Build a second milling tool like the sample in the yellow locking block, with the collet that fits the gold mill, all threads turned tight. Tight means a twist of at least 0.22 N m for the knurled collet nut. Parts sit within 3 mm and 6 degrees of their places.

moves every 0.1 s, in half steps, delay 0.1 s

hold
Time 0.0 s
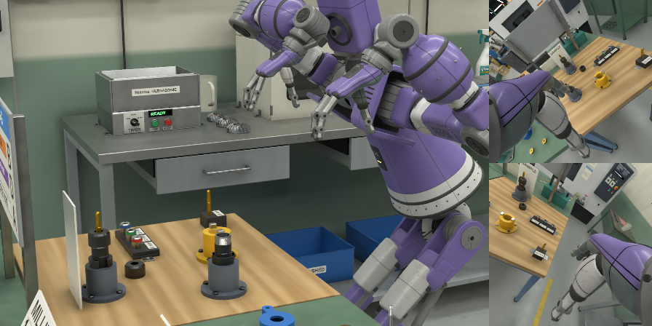C514 R515589743500600500403500474096t515488623i521606624m504606625r487607622e502541816 L547585646500600500597500526096t515512623i521394624m504394625r487393622e623588656

E496505
E487515
E481523
E484520
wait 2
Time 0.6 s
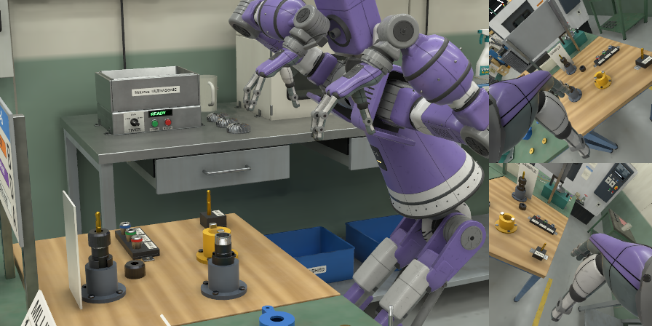C514 R515589743500600500403500474096t515488623i521606624m504606625r487607622e502541816 L547585646500600500597500526096t515512623i521394624m504394625r487393622e623588656

hold
hold
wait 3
B501503501
B503507502
B505512504
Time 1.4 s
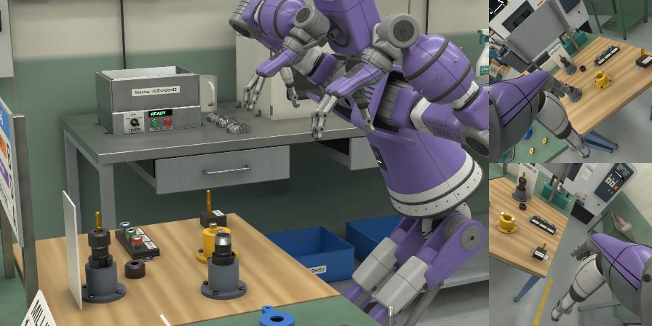C514 R515589743500600500403500474096t515488623i521606624m504606625r487607622e502541815 L547585646500600500597500526096t515512623i521394624m504394625r487393622e623588656

B506517505
B508523506
B510527508
B511531509
B512533510
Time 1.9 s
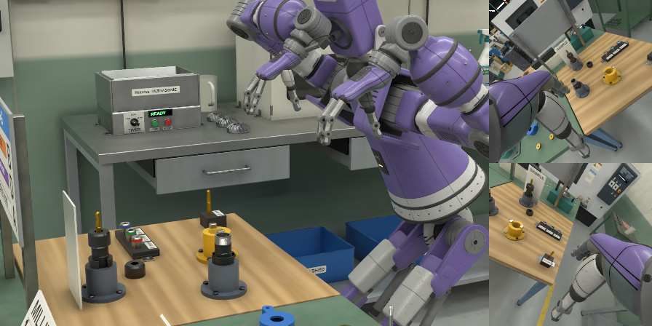C514 R515589729500600500404500472096t515488623i521606624m504606625r487607622e501541803 L549585633500600500596500528096t515512623i521394624m504394625r487393622e625588646

B513536510
B514538511
B515539512
B515540512
B515540512
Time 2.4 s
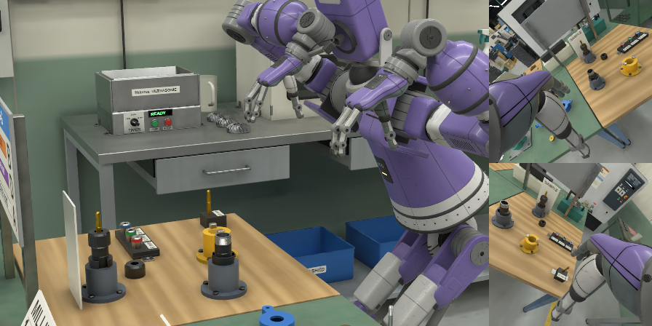C514 R515589706500600500405500468096t515488623i521606624m504606625r487607622e498541780 L553585611500600500595500532096t515512623i521394624m504394625r487393622e628588628

B514539511
B513536511
B512533510
B511530509
B510526507
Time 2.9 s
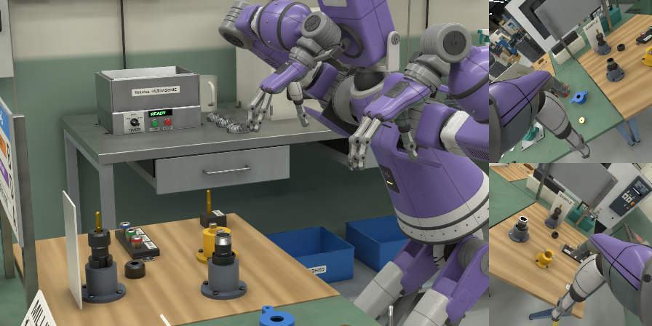C514 R517589683500600500407500464096t515488623i521606624m504606625r487607622e497541756 L558585590500600500593500536096t515512623i521394624m504394625r487393622e633588609

B508522506
B506518505
B504512504
B503507502
hold
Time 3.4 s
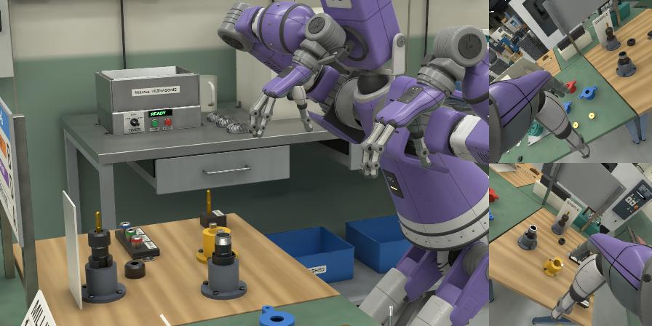C514 R518589671500600500407500463096t515488623i521606624m504606625r487607622e496541742 L561585579500600500593500537096t515512623i521394624m504394625r487393622e635588598

hold
hold
hold
hold
hold
hold
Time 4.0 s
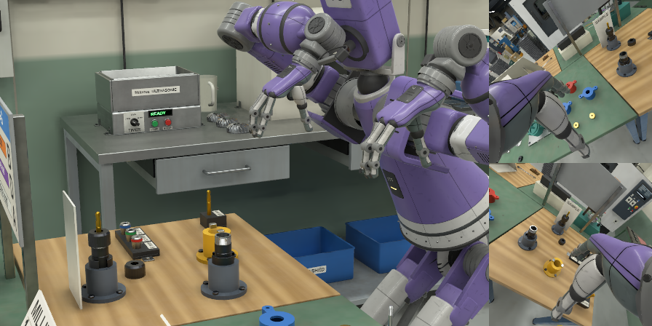C514 R518589671500600500407500463096t515488623i521606624m504606625r487607622e496541742 L560585579500600500593500537096t515512623i521394624m504394625r487393622e635588598

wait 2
Li501500500r500507501
Li502500500m501500500r500533498
Lm502500500r502561474
Li502500500r502554453
Lr504529451
Lr502507473
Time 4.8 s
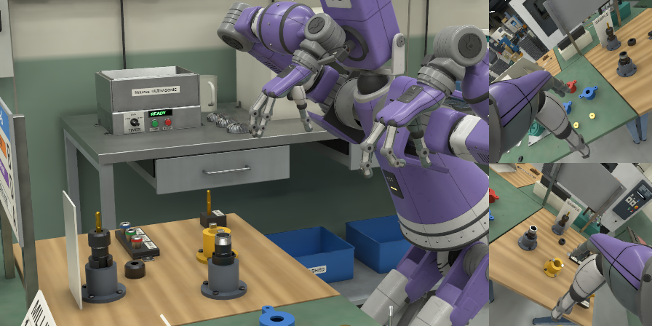C514 R518589671500600500407500463096t515488623i521606624m504606625r487607622e496541742 L560585579500600500593500537096t515512623i523394624m506394625r489453597e635588598

Lr500502492
Lr500500495
hold
Ri501500500r500494501
Ri502500500m501500500r500467498
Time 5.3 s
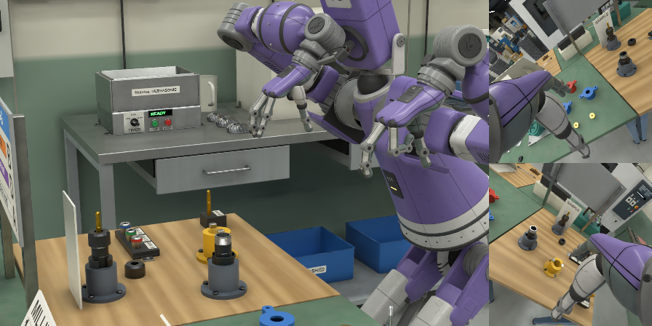C514 R518589671500600500407500463096t515488623i521606624m504606625r487607622e496541742 L560585579500600500593500537096t515512623i524395624m506394625r490460567e635588598

Rm502500500r502439474
Rm502500500r502445453
Ri501500500r505471451
Rr502493473
hold
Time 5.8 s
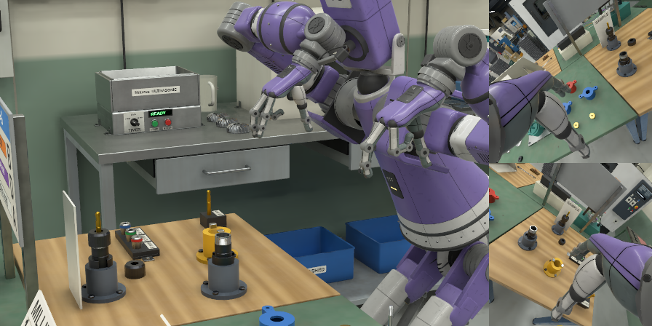C514 R518589671500600500407500463096t515488623i523605624m506606625r490541579e496541742 L560585579500600500593500537096t515512623i524395624m506394625r490460566e635588598

Rr500500495
R492504501t500505501i500492501m500495500 L492504504t500495501i500508501m500505500
R475512505500498500500t500510501i500486501m500489500 L477510512t500490501i500514501m500511500
R450522510t500512501i500486500m500488500 L455518522t500489501i500514500m500512500
R423534517500496500500t500513500i500489500m500488500 L430526533t500487500i500511500m500512500
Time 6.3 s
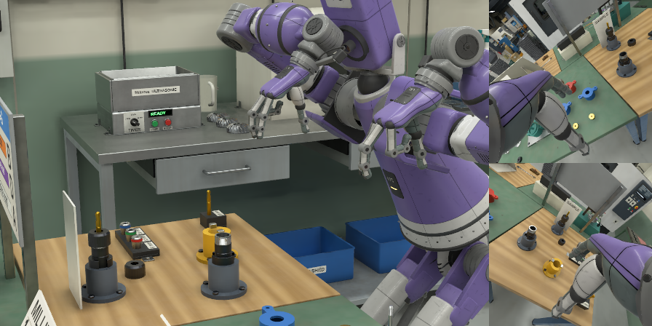C514 R516590671500600500407500462091t515493624i524597626m506601625r490540566e495542743 L559586580500600500593500537091t515507624i524403626m506399625r490460566e635588597

R408542519500496500500t500512500i500488500m500488500 L414532540t500488500i500512500m500512500
R402546520500494500500t500513500i500487500m500488500 L407536545500502500500t500488500i500513500m500512500
R398544519t500513500i500488500m500488500 L407538545t500487500i500505500m500512500
R400544520499496502500t500512500i500495500m500488500 L409536544t500495500i500504500m500505500
R401544521499496502500t500509500i500495500m500495500e486546554 L409536544t500497500i500502500m501505500
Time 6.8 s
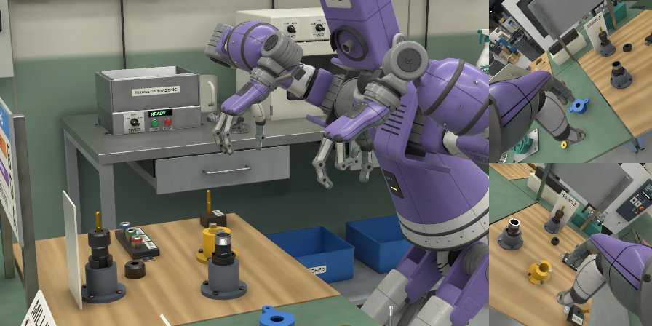C514 R493600676500600500409501459052t515513624i524577625m506582625r490540566e487555756 L538594590501600500593499537053t515488624i524422625m506419625r490460566e624585592

R402544520500494500500t500502500m500495500e490542549 L409536546t500502500i500501500m501500500
R398544519500494500500t500498500i500499500m500499500e492542540 L407536545t500491499i499504499m500505499r500500499
R398546519t500506499i500496499m500494499r500500499e493542536 L407536545t500499500i500501500m500502500r500501500
R401544519499496502500t500501500i500499500m500498500r499500500e496538530 L409536544t500494500i500503500m500503500r500501500e418484492
R402546520499494502500t500506499i500497499m500497499 L409538544t500501500i500499500m500499500r500500501
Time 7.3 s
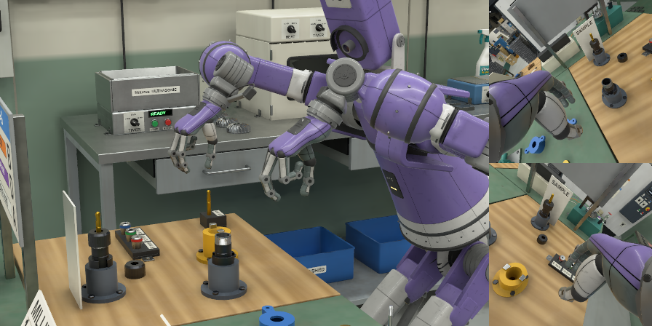C514 R468611681501600500411501455038t515520624i524572625m506573625r490540566e484567768 L515603601501600500593499537042t515481624i523425625m506424625r490460566e604581587

R402542520499494502500t500499500i500502500m500501500 L410534542499502502500i500499500m500499500
R400544520499496502500 L412536543
R404544518499496502500i500502501r501500500 L421536538e427488509
R405548517500496500500 L435544531e440494510
R419554516500496500500 L456546521
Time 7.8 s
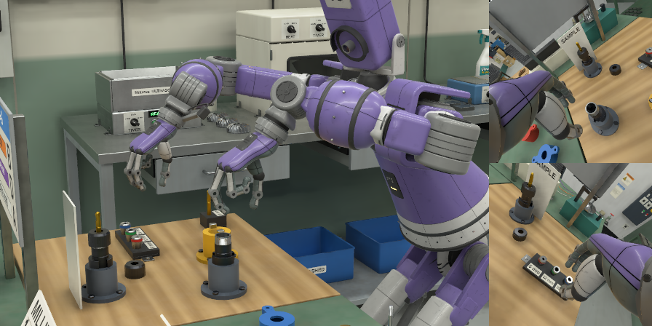C514 R442623686500600500413500451035t515522624i524572625m506572625r490540566e483576772 L492613612501600500593499536043t515482624i524424625m506424625r490460567e582578588

R440564510 L478546510
R464566506499498502500 L492534504
R480558502 L499518502e503498500
R494538500
hold
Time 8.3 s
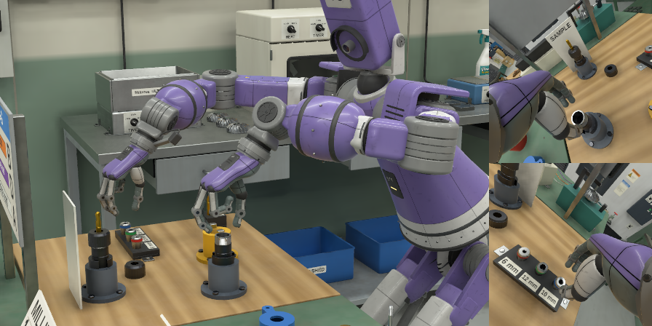C514 R428638689501600501414501449036t515522624i524572626m506572625r490540566e482584770 L486622615500600500593500536043t515482624i524424625m506424625r490460567e576579589

R501504498
hold
hold
E495506
E480527
E461553
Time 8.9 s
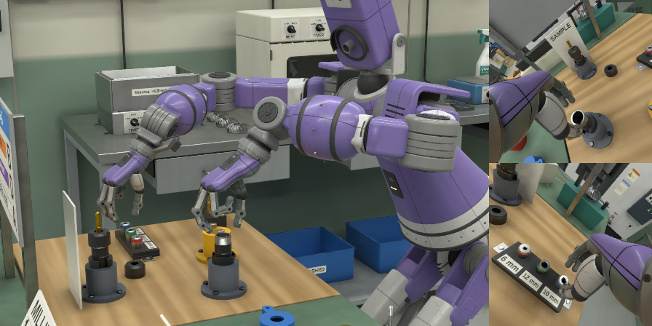C514 R428640689500600500414500449036t515522624i524572626m506572625r490540566e482585769 L486622615500600500593500536043t515482624i524424625m506424625r490460567e576578589

E448571
E451567
hold
hold
hold
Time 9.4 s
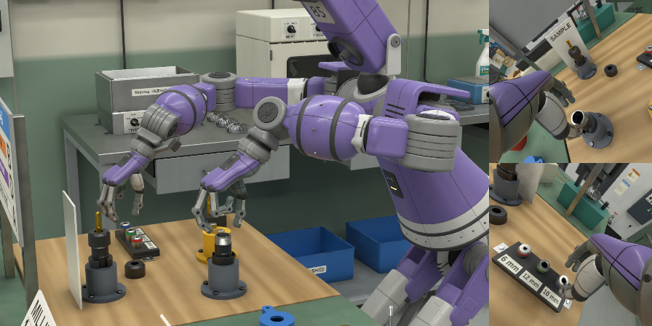C514 R428640689500600500414500449036t515522624i524572626m506572625r490540566e482585769 L486622615500600500593500536043t515482624i524424625m506424625r490460567e576578589

hold
hold
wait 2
R500514500 L500514500
R499528502t500502501i500497500m500498501 L500526500
R499536502t500504501i500494500m500496501 L500538500
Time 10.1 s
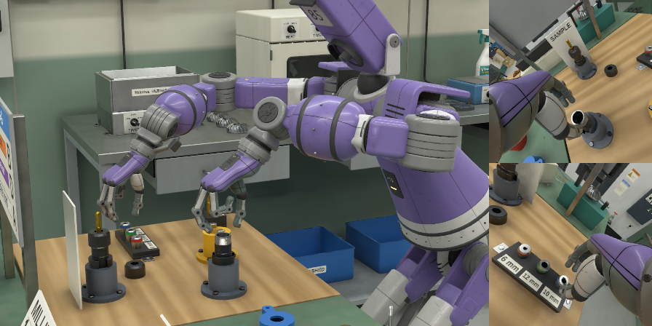C514 R428642689500600500414500449035t515522624i524572626m506572625r490540566e482586769 L486624615500600500593500536043t515482624i524424625m506424625r490460567e576579589

R500530500t500505500m500495500e500510500 L500540500t500498500i500502500m500503500e503500499
Rt500506500i500494500m500494500 L500538500502502501500t500495500i500505500m500505500
R501506498t500506500i500494500m500494500 L500528500
Ri500494500m500495500 Lt500496500i500504500m500505500
R500502500t500505500i500494500m500494500 L500506500t500497500i500504500m500505500
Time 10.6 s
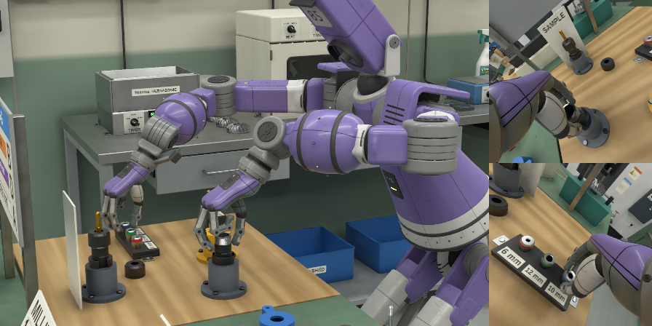C514 R428647689500600500414500449021t515528625i524564626m506565626r490540566e482588769 L486631615500600500594500535036t515479624i524428625m506428625r490460567e576580589

Rt500503499i500498499m500499499 Lt500497500i500504500m500505500
Rt501508497i499497498m500497498r500500499 Lt500497500i500504500m500505500
Rt501514496i499495498m500495497r500500497 Lt500502500i500504500m500505500
Rt501516495i499492498m500493497 Lt500502500i500504500m500501500
Rr500500497 Lt500494499i500502500m500502499r500500499
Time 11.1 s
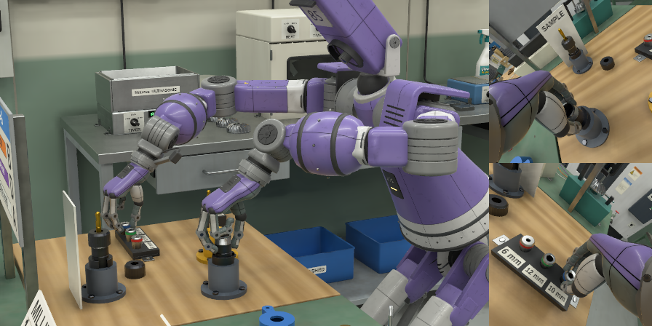C514 R428647689500600500414500449017t515530624i524562625m506562625r490540565e482588769 L486632615500600500594500535028t515477624i524433625m506434626r490460567e576580589

Rr500500497 Lt502478495i499508497m499509496r500500497
Rt501514496 Lt504464487i498516494m499516492
Rr500500497 Lt503468489i498515495m499515494r500500497
L500496500i497516495m500516494r500500497
Rr500501497 L500480500r500500497
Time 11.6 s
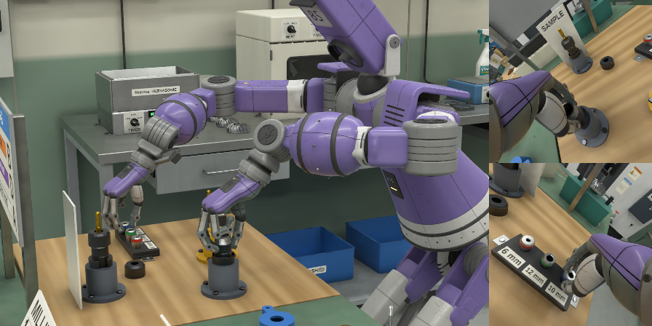C514 R428647689500600500414500449016t515531624i525561626m506562625r490540560e482588769 L486632615500600500594500535024t515474624i524435625m506436625r490460563e576580589

L500458500r500500497
L498434499t504465485i498518493m499518491r500499497
Rr499501498 L499418502t505460482i498520492m498520490
L499420506500504500500t506457479i497522491m498522489r500499497
L498428513500508500500t505458480e493480505
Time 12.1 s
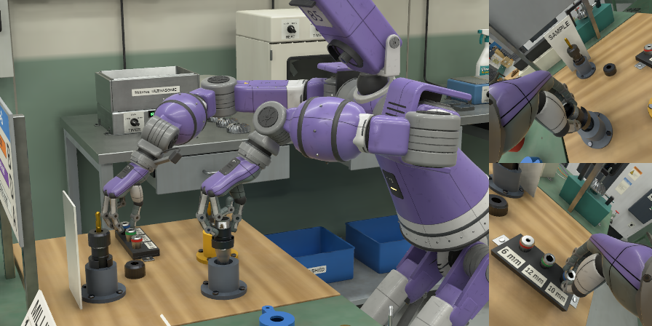C514 R428647689500600500414500449016t515531624i524561626m506562625r490542557e482588769 L486622615500600500594500535023t515474624i525435625m506436625r490459559e577576589

L497454528500520500500m501522488r500499498
L496474543500532500500
L496490552500540500500
L495496554500540500500
L494498553500538500500
